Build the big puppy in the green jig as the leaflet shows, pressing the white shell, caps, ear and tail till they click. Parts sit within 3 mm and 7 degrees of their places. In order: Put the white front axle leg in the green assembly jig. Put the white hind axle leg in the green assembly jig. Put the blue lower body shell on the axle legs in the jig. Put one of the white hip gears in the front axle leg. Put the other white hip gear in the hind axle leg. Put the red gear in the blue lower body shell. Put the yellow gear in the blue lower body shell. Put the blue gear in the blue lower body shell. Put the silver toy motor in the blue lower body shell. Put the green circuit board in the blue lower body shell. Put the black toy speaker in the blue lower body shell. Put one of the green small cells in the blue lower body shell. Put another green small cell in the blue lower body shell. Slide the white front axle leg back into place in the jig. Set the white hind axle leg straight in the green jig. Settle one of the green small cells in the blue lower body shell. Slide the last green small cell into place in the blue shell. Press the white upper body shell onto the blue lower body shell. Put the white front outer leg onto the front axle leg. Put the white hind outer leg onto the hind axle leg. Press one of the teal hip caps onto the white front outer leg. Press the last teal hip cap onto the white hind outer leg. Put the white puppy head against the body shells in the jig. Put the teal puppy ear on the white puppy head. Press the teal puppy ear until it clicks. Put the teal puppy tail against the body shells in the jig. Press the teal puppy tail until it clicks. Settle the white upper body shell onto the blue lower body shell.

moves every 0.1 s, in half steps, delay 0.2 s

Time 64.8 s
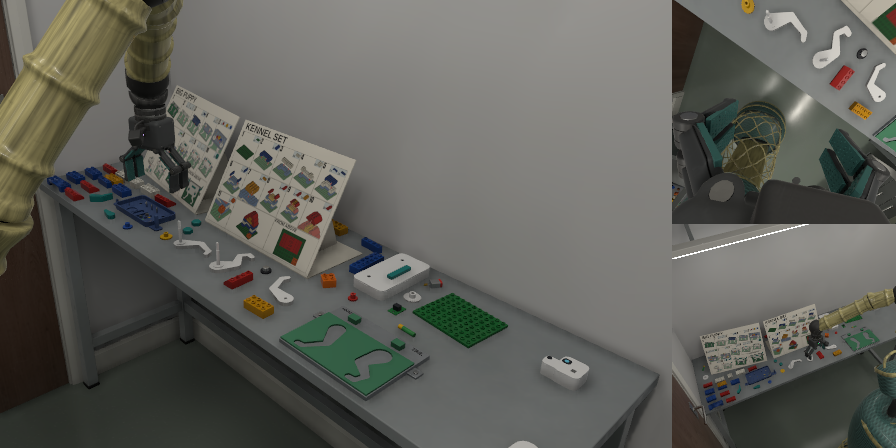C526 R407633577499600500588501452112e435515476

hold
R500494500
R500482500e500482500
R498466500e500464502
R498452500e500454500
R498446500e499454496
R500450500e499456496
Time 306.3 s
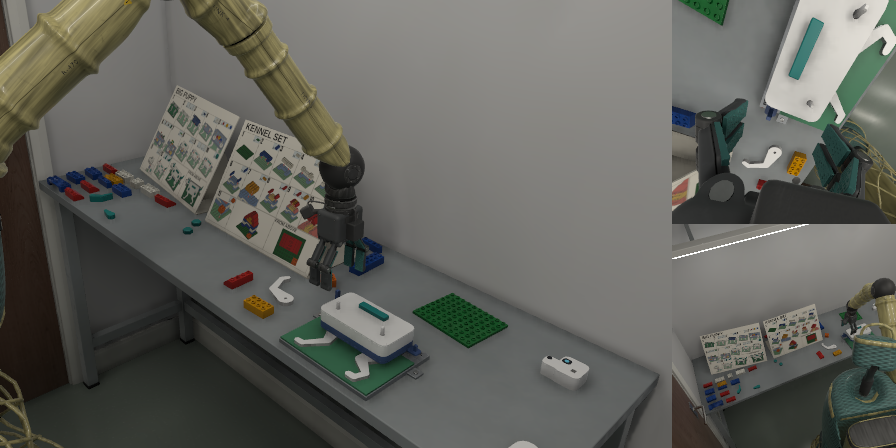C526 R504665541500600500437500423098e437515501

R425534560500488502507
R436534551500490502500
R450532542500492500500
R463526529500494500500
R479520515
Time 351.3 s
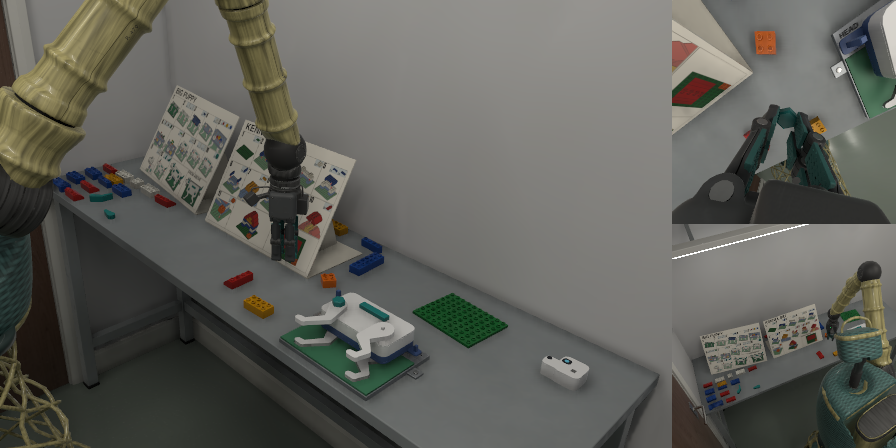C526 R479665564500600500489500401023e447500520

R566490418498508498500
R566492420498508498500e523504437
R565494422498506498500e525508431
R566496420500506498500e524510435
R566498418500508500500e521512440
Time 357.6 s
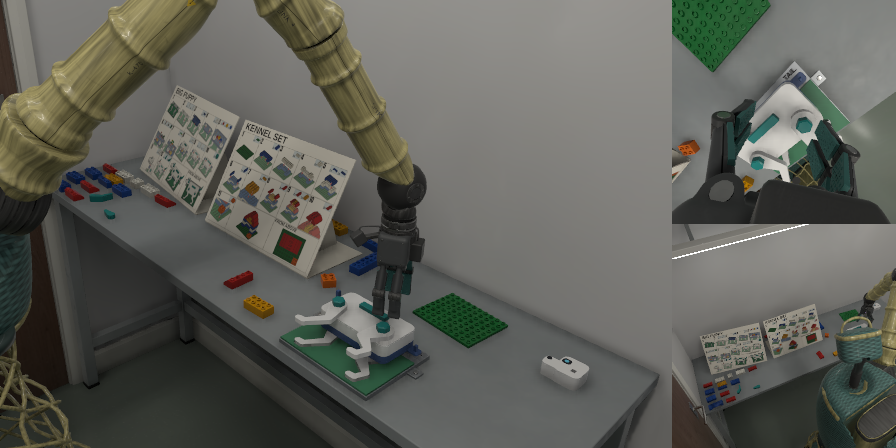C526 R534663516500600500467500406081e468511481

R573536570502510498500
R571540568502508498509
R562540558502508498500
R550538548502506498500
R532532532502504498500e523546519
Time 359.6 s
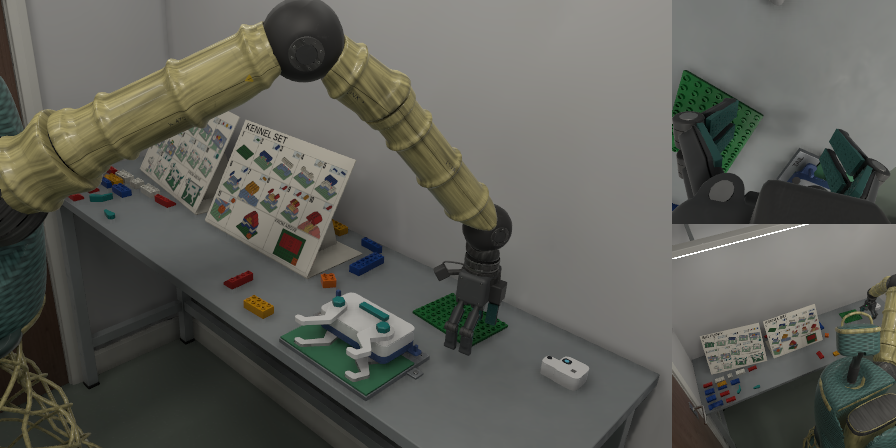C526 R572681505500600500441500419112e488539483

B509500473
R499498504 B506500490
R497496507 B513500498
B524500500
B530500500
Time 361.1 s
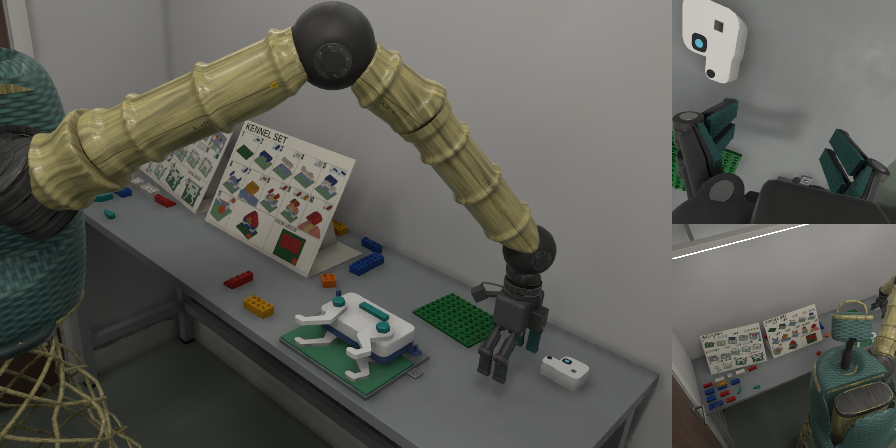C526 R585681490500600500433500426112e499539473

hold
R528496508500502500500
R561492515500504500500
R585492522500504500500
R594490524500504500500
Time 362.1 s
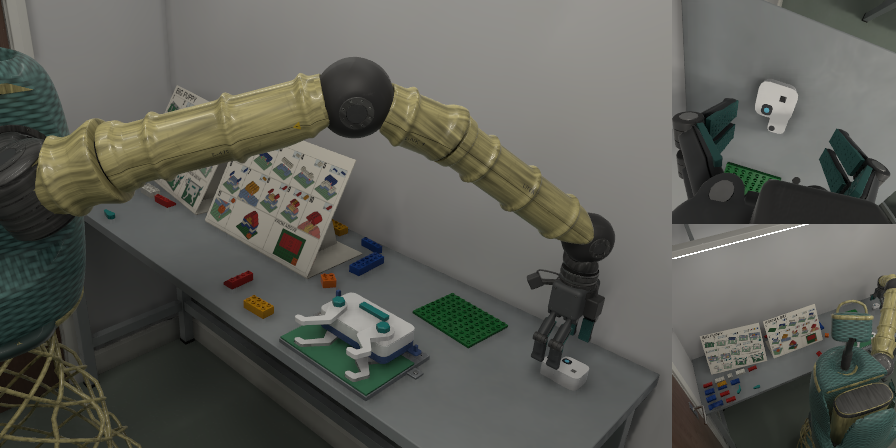C526 R612677497499600500429499430112e507559482

hold
hold
hold
R498498500
hold
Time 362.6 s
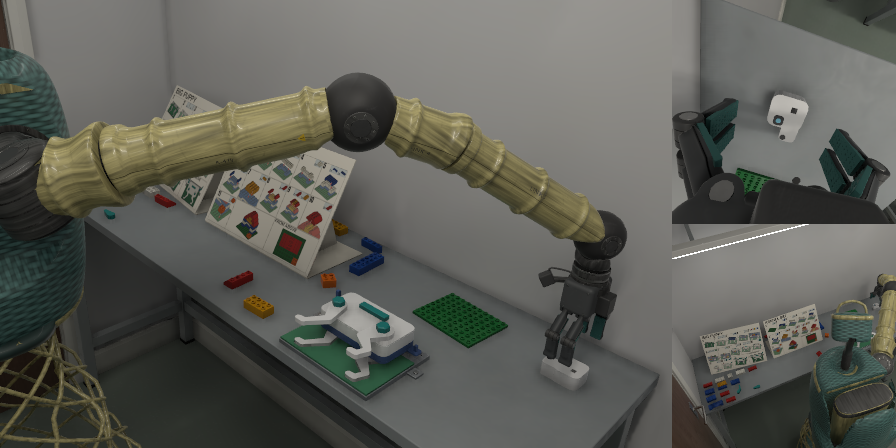C526 R616677498500600500429500430112e509565485

hold
hold
hold
R498496502
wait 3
R498506498500502500477
R498512498500502500460
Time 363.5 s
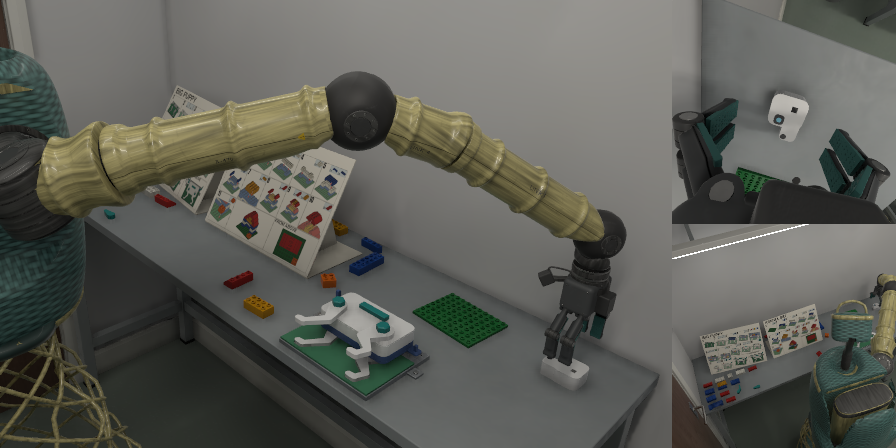C526 R616677498500600500429500430112e509565485

R498516498500500500460
R498516498500500500473
R498522498
R498528500
R498530500
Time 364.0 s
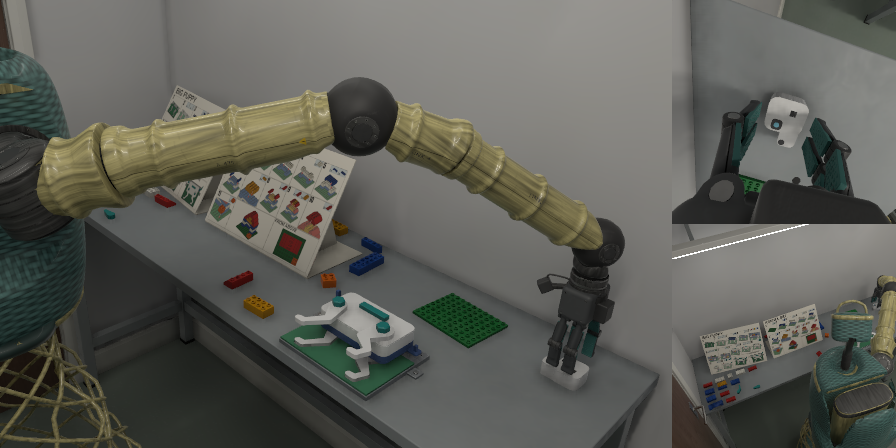C526 R616681497500600500428500431067e510567485

R498526500
R498512500
hold
hold
R498498502500500500480
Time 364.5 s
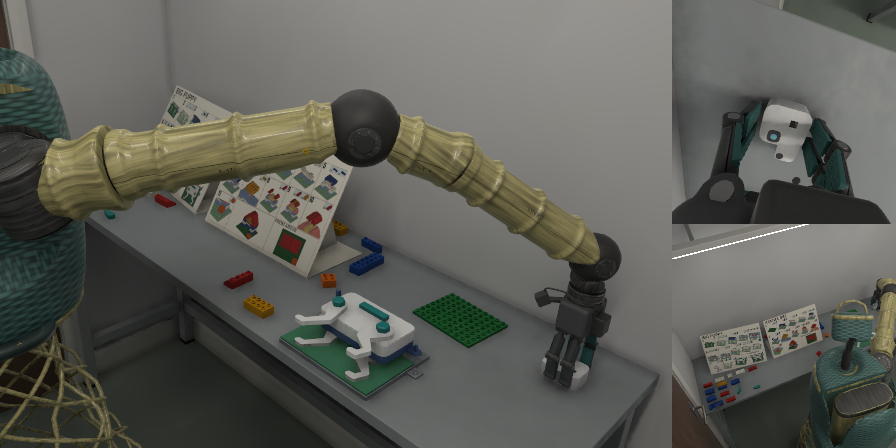C526 R616687497500600500428500431067e511571485

hold
hold
hold
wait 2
R498498500500500500490
hold
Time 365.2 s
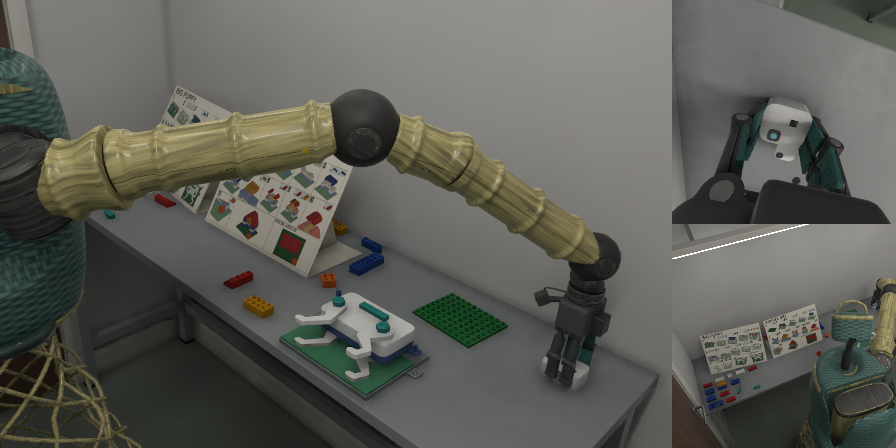C526 R616687497500600500428500431055e511571485

hold
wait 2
R500472500
R495446503e489460488
R474436512
R449444522
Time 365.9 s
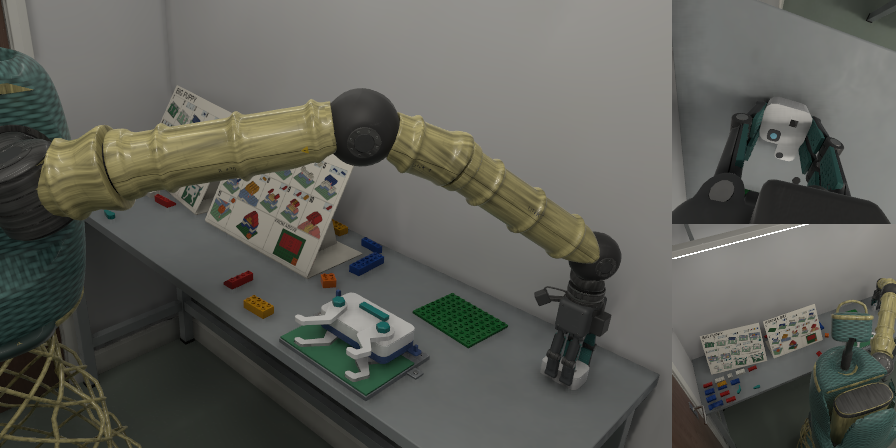C526 R616686497500600500428500431055e510570485

R426456535500500500500
R411470542
R403480544
R402484547
R402486547
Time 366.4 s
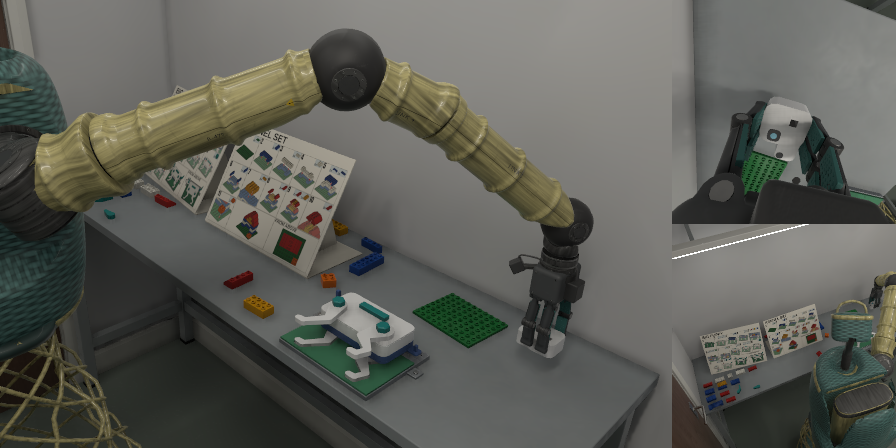C526 R601673504501600500428501431055e503547484

R401486545e461434519
R402486547e462440521
R402486547e459442528
R402486547e458446530
R402486547e458448532
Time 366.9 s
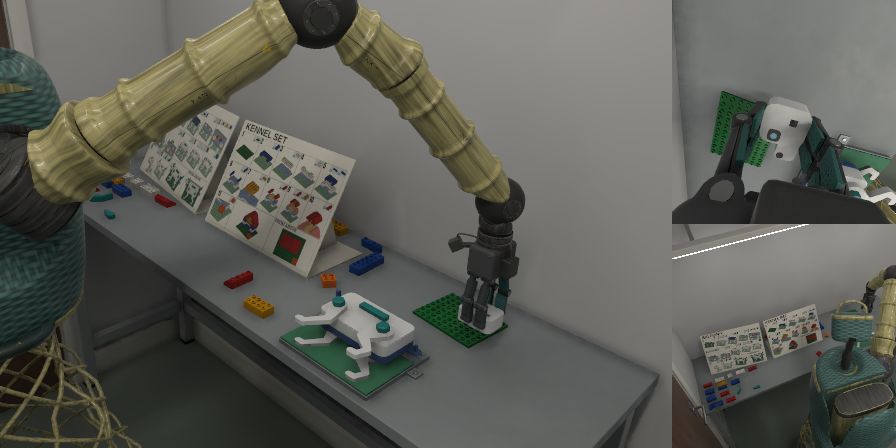C526 R575669517501600500428501431055e492527490

R402486547500502502500e456452534
R404486546e455454535
R402486547e455458535
R402486547e453458537
R404488546e453462539
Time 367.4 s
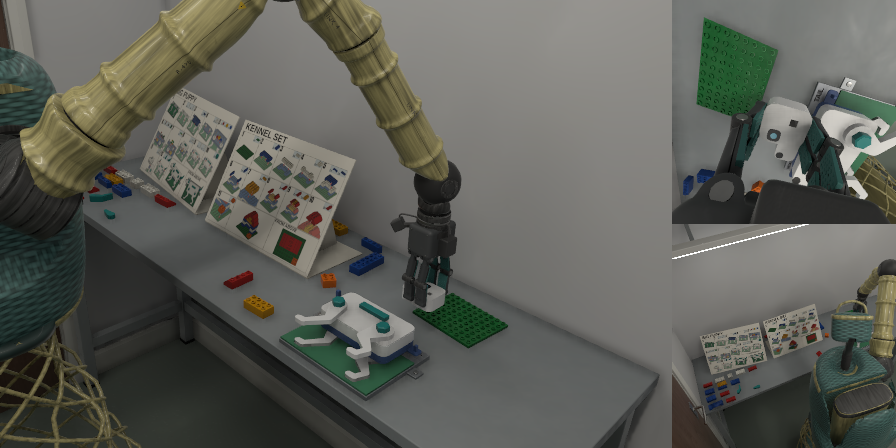C526 R548666530501600501427501431055e479513500

R404490548e453466539
R404496546e456472541
R407502543500500500500e458478542
R420510538e470488540
R435520531e485500534
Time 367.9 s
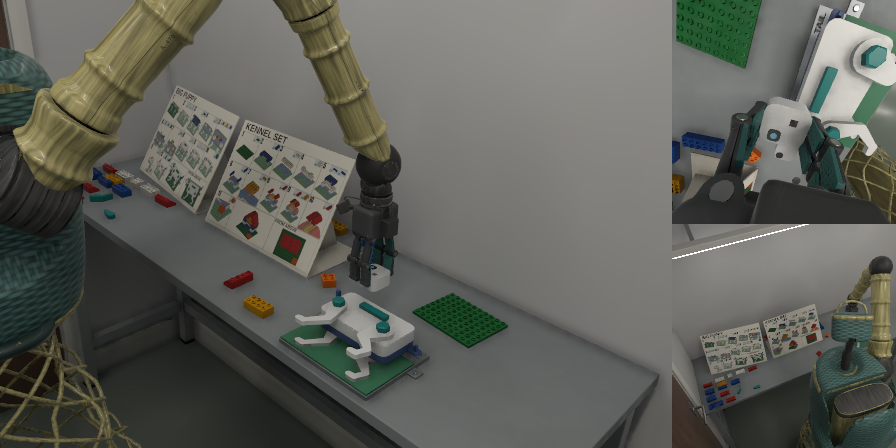C526 R521663542500600500427500431055e466502511

R460528521
R482526510
R493514504
hold
hold
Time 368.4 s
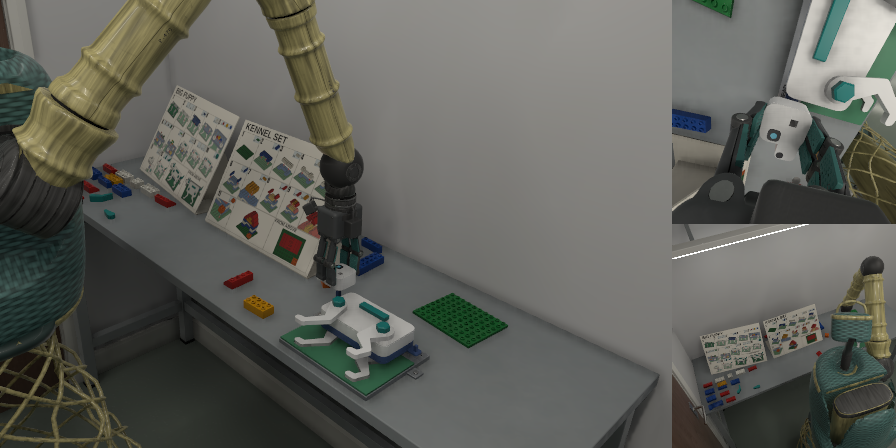C526 R507669550500600500427500431055e462502521

R500500500
hold
hold
hold
hold
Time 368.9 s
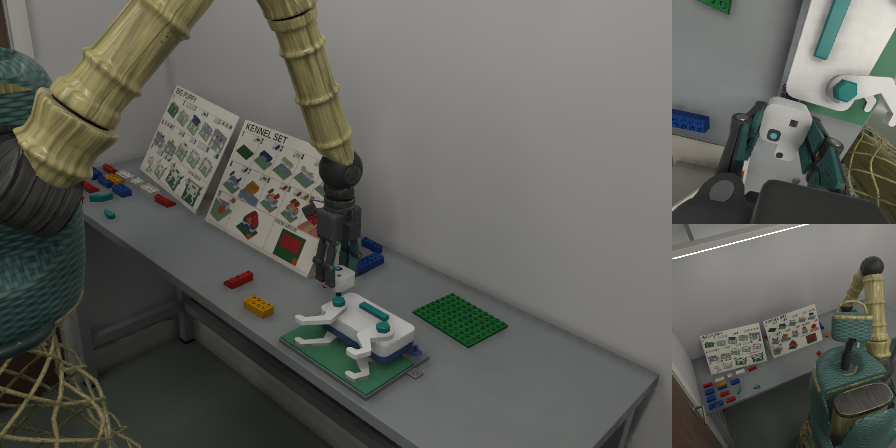C526 R506669550500600500427501431055e462503521

hold
hold
hold
R500500500
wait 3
R498502500
R498506502
R499510504
R499510504498500500500
R498510502
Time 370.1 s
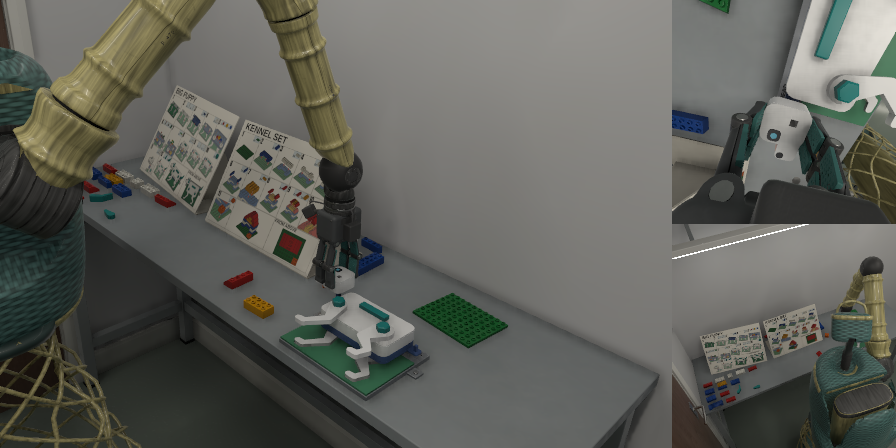C526 R506670550500600500427500431055e463503521

R500510502
R500510500
R500510500
R500510500
R500510500
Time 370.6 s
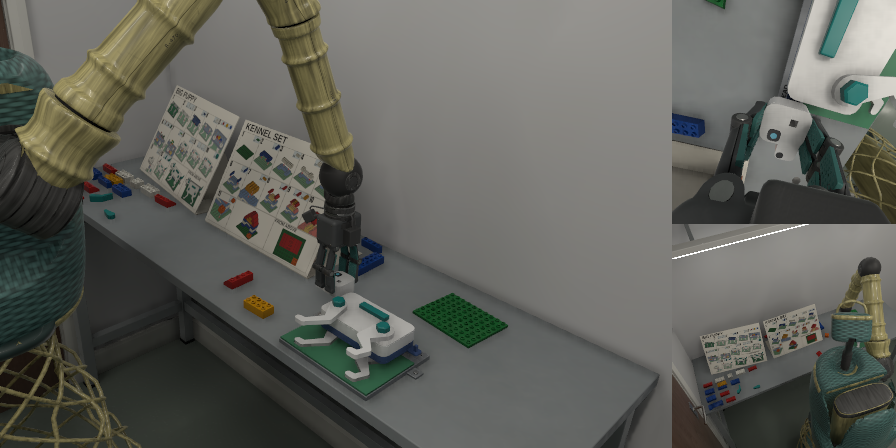C526 R506674550500600500427500431055e465506524

R500510500
R500510500
R498510500
R498510500
R500510500
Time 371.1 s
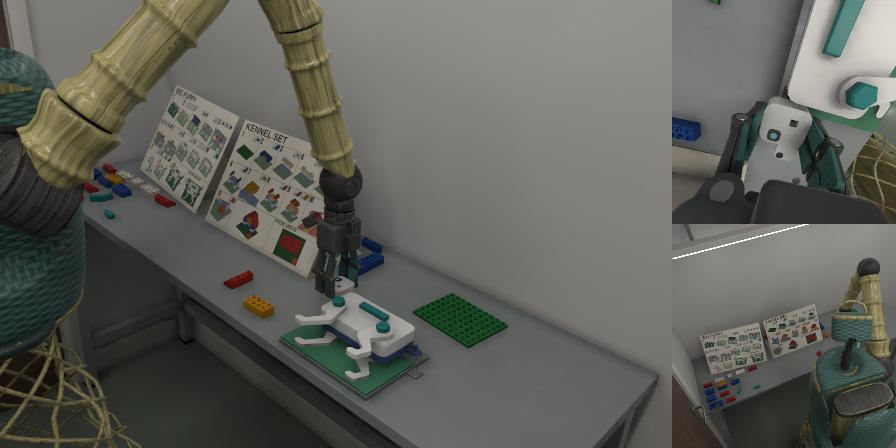C526 R506677550500600500427500431055e466508525

R500510500
R500512500
R500510500
R500510500
R500510500
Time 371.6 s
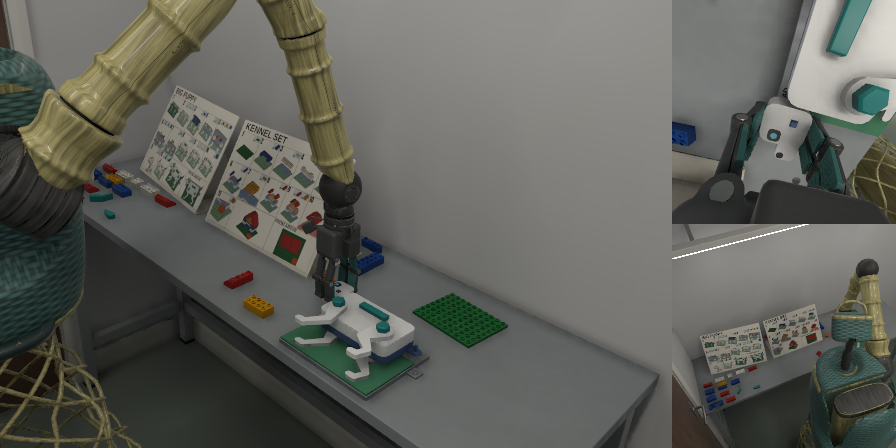C526 R506680550500600500427500431055e468510526

R500510500
R500500500
hold
hold
hold
